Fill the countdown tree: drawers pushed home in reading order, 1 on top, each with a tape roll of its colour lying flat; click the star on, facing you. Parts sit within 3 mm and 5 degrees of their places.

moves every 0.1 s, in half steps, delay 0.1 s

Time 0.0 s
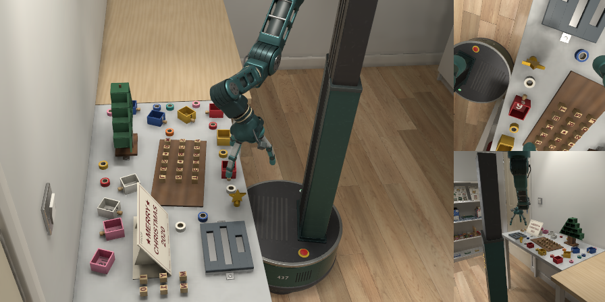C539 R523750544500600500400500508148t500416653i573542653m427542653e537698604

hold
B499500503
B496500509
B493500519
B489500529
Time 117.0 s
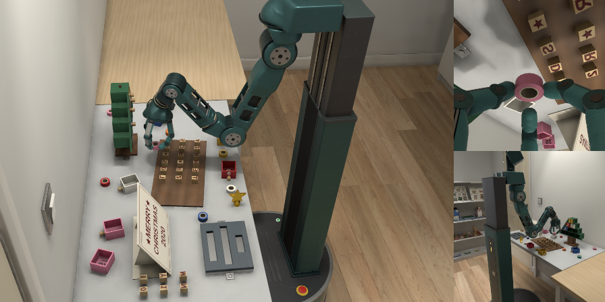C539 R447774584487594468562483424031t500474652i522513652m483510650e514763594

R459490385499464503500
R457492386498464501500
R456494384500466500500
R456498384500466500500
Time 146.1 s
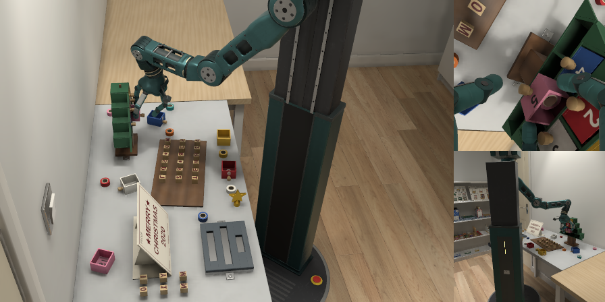C539 R436762618464593495408464488070t500457653i538522653m462522653e499699589

R529510504504488500500
R546520501509474500500
R554530496515460500500
R551530488520452500500
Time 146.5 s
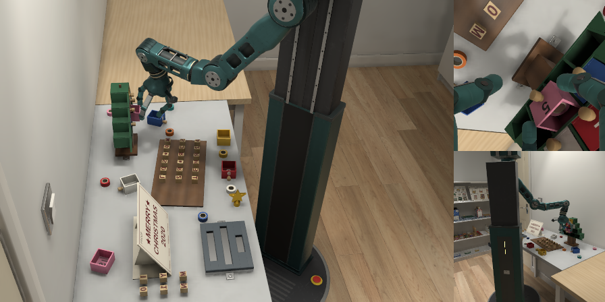C539 R441764619465593494410464477070t500457653i538522653m462522653e504703587

R540524483520452500500
R519516482515462500500
R500506485509476500500
R484496491504488500500
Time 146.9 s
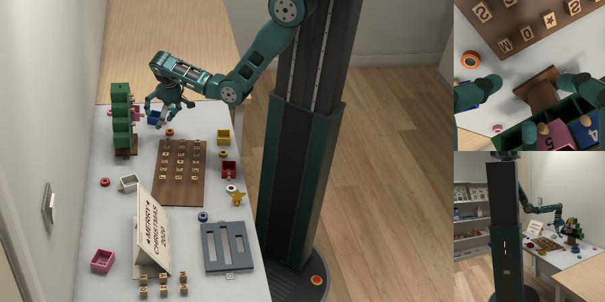C539 R450769616466594495421469447070t500457653i538522653m462522653e514710580

R472490494
R467490496
R471496496
R477498496
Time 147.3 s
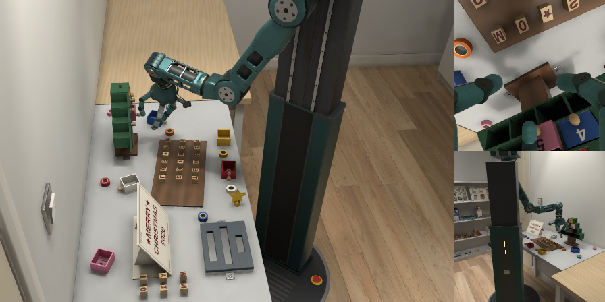C539 R445768614467594495426471439070t500457653i537522653m462522653e511709579

R484500497
R490500498
R494500499
hold
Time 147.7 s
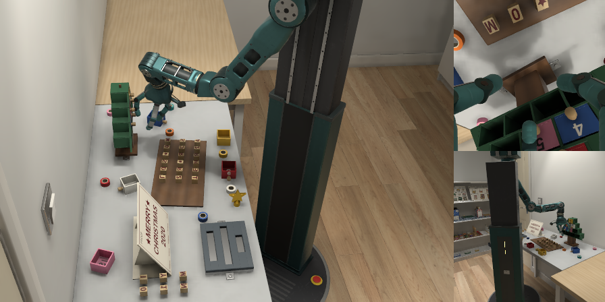C539 R441768614467594495426471440069t500457653i537522653m464521653e508707580

hold
hold
R514500502
R530500501501500498500t500503500i497498500m502499500
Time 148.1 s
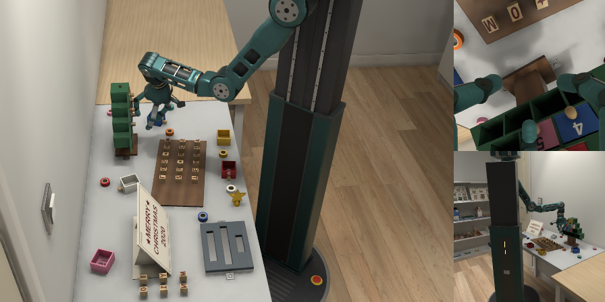C539 R441768614467594495426471440068t500457653i537522653m465520652e508707580

R546496486509502491500t500505500i495497500m504497500
R548488462517502486500t500505500
R536480431518492489500t500505500i495497500m504497500
R517476409516482494500t500505500i495497500m504498500
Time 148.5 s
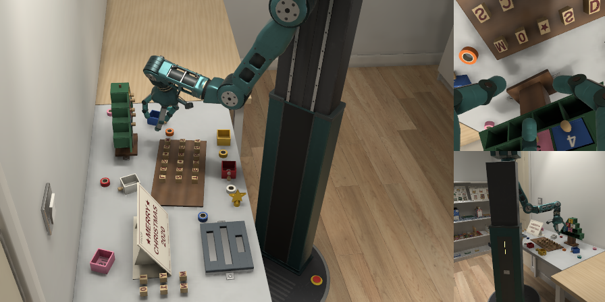C539 R450766609473596503424480438059t500462653i533519653m467519653e514711576

R492474400512474499500t500504499i494497499m505497499
R471474399505470502500t500502500i498499500m502499500
R450476407501468503500
R430478416498468504500
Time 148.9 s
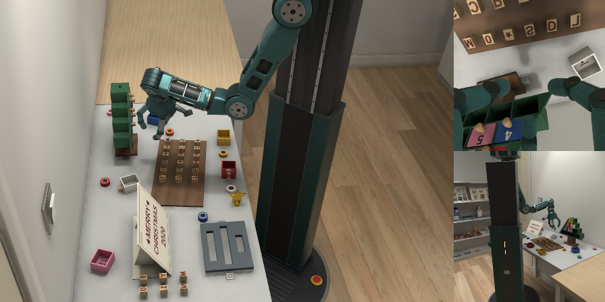C539 R447760587472596505438486423050t500467652i528516652m472516652e518713567

R419480422497468503500
R415482426497470503500
R412484432497472503500
R415484440495472502500
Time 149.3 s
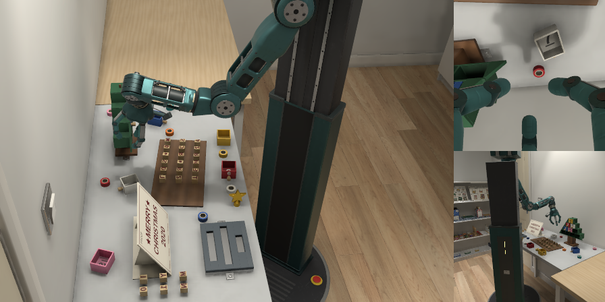C539 R430756571470595497457484411050t500467652i529517653m471517652e507708561

R426486449495476502500
R442488458497482503500
R467494476498490504500
hold
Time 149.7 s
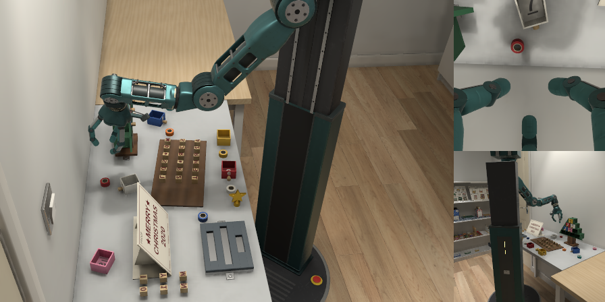C539 R415754560470595490472481406050t500467652i529517653m471517652e494699557

hold
R502498501
hold
hold
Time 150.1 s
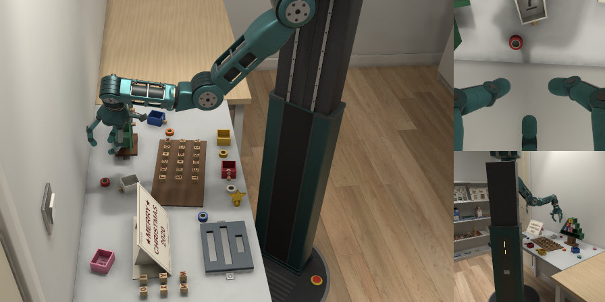C539 R415753560470595489473481406050t500467652i529517653m471517652e493699557

hold
R499500502
hold
hold
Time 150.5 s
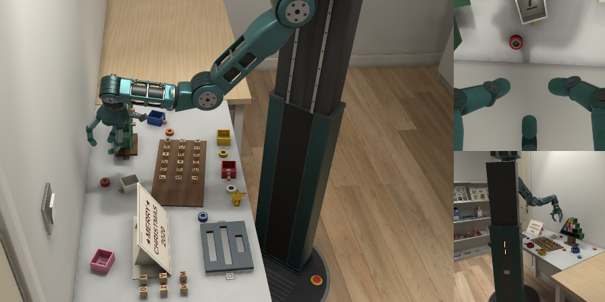C539 R415753560470595489473481406050t500467652i529517653m471517652e493699557

hold
R500504500
R500514500e500514500
R500528500e500530500
R501542498e500540500
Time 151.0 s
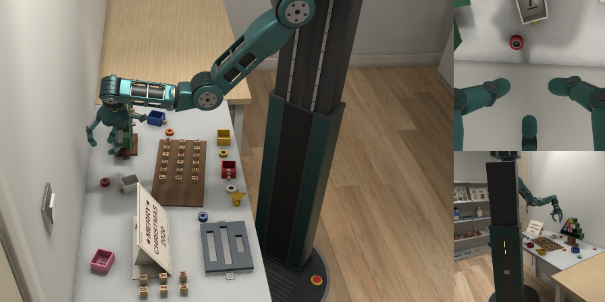C539 R414755560469595489473480406050t500467652i529517653m471517652e493700557

R500552500e500542500
R500550500e500542500
R500544500e500542500
R500538500e500542500
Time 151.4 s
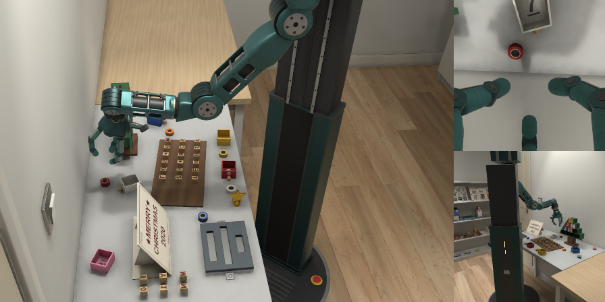C539 R415765560470595489473481406050t500467652i529517653m471517652e493709557

R500540500e500542500
R500540500e500542500
R500544500e500542500
R500542500e500542500
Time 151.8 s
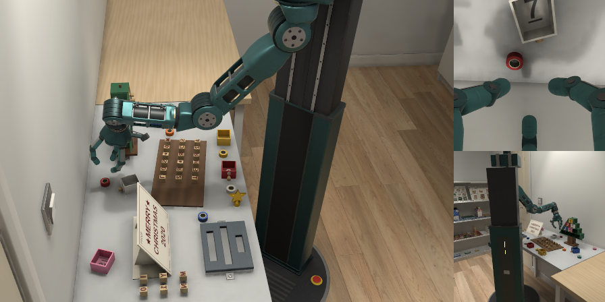C539 R415774560469595489473481406050t500467652i529517653m471517652e493718557

R500540500e500542500
R500534500e500542500
R500520500e500534500
hold
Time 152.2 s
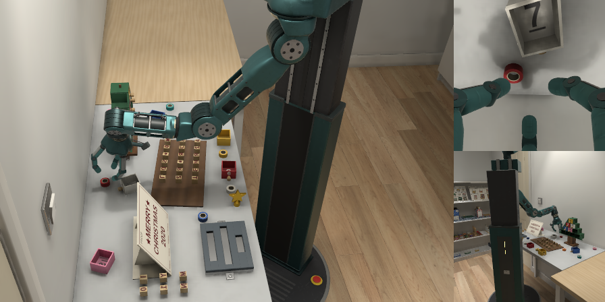C539 R414783560469595489473480406050t500467652i529517653m471517652e493727557

hold
hold
hold
R500498496499506506500
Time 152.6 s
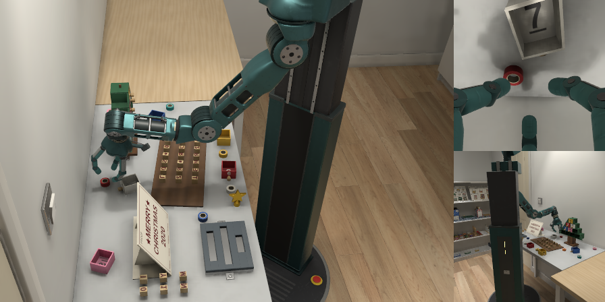C539 R414783560469595489473481406050t500467652i529517653m471517652e493729557

R496498494500510511500
R489508506502506505500
R480518520504500500500
R479520521504496495500
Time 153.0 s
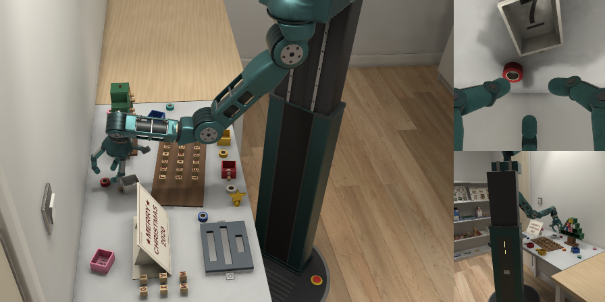C539 R413784560465593491470480407050t500467652i529517653m471517652e494729557

R484516517504494495500
R487510514503494497500
R491508509
R496504505501498498500
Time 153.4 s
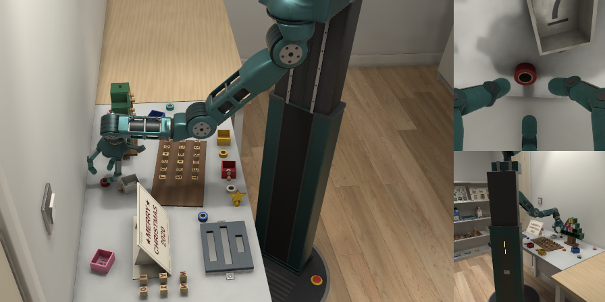C539 R410787564468594493472483405050t500467652i529517653m471517652e489725558

hold
hold
hold
R498508499
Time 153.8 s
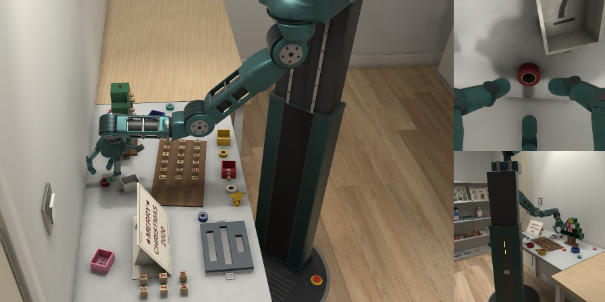C539 R409788565469595493473484405050t500467652i529517653m471517652e488724558

R495520498501500503500
R486532496
R484538497t500503500i497498500m502499500
R486532498t500502499i498499499m502499499
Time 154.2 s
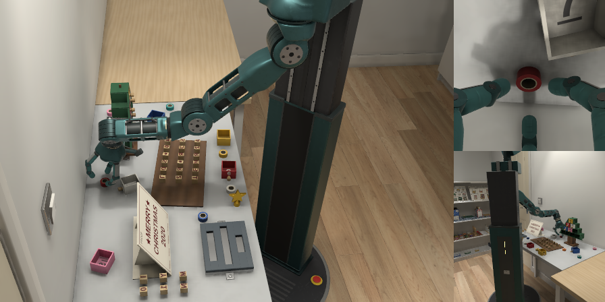C539 R407793564468594493473484405050t500467652i529517653m471517652e486722558

R492524499t500505499i493496498m507496498
R496512500t500503500i498499500m503498500
Rt500502500i497498500m502499500
Rt500505499i493496498m506497498
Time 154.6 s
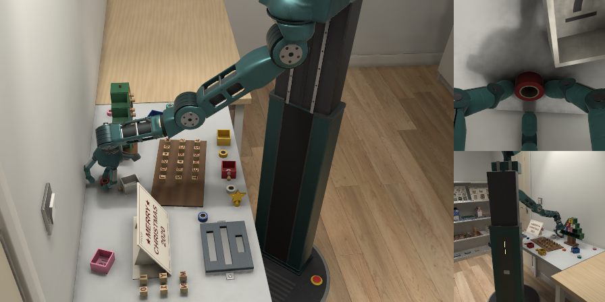C539 R405797564468594493473484405040t500472652i524514652m476514652e481717557

Rt500504499i494497498m505497498
Rt500505499i494496498m506496498
hold
Rt500505498i494497498
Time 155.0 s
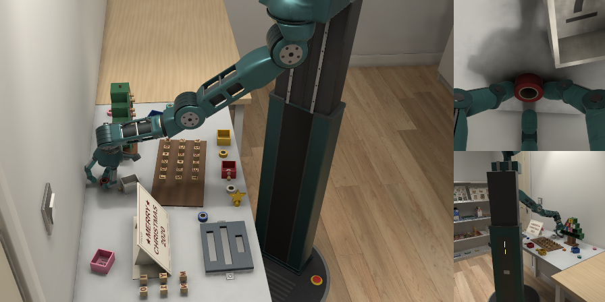C539 R405797564468594493473484405031t500474652i521512651m482511650e481717557

Rt500506498m502499500
Rm502499500
Ri494496498
hold
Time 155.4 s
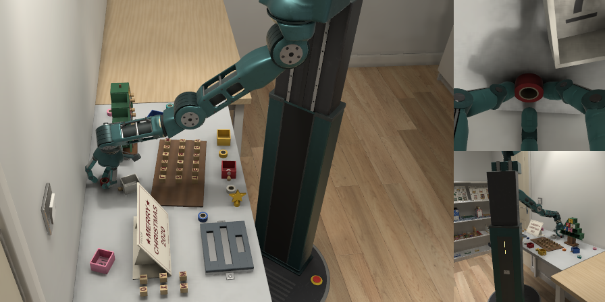C539 R405797564468594493473484405029t500475651i521512651m484509649e481717557

R501494498
R504486500
R508478501
R513470501
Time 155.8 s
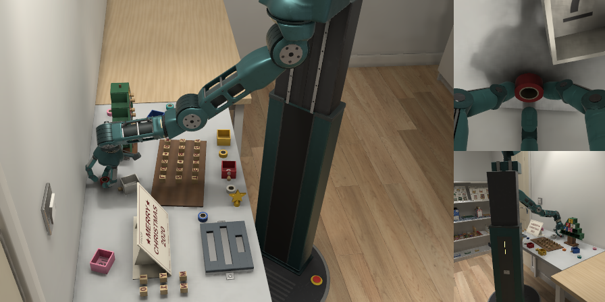C539 R406795564468594493473484405028t500475651i521512651m485509649e482718557

R517456501
R524440500
R533432491500498500500
R546436481500496500500
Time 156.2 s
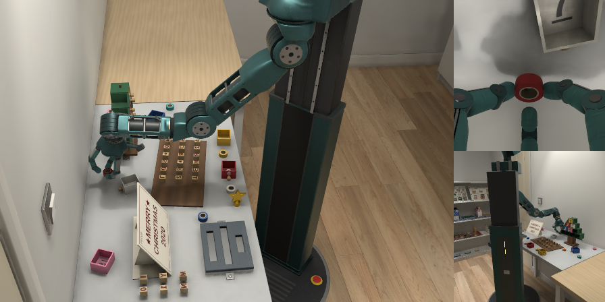C539 R410784564467594493473484405028t500475651i521512651m485509649e489725558

R569456469501492498500
R590480461501490498500
R604502455501488498500
R605516453501486498500
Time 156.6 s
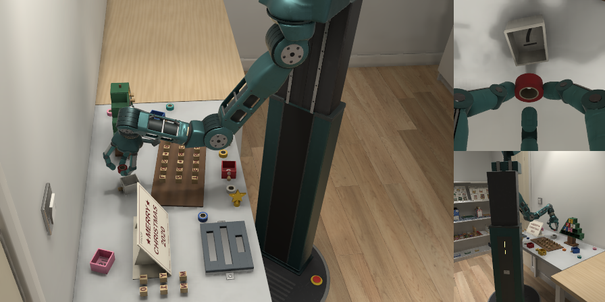C539 R426776557468594492479484404028t500475651i521512651m485509649e501735556

R594520457498488499500
R577518466498490499500
R543512482
hold
